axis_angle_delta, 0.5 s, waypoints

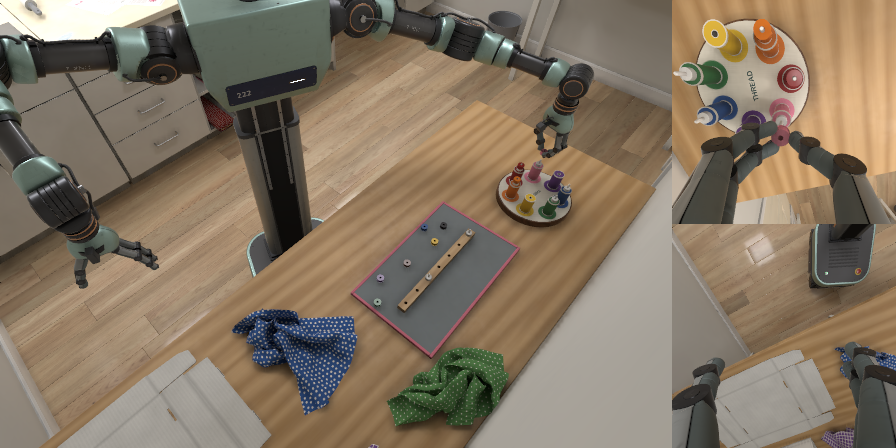R 415 -455 272, 0 0 -100, 0 100 0, 126, tips 0 -75 146, 12 74 147, -12 74 147. L 356 747 145, 0 0 -100, -99 -10 0, 10, tips 0 13 145, 12 -15 146, -12 -12 146. Base. Camera 1041 -161 1056, -58 19 -80, 36 93 -3

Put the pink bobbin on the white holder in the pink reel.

right position: 0.0 0.0 0.0; rotation: 0.45 -0.89 0.00 0.1
left position: 0.1 0.2 -2.2; gripper: 0.0; thumb: 0.0 -0.7 -0.3; index: 0.0 0.9 -0.3; middle: 0.0 0.5 -0.2
base: 0.1 -0.1 0.0
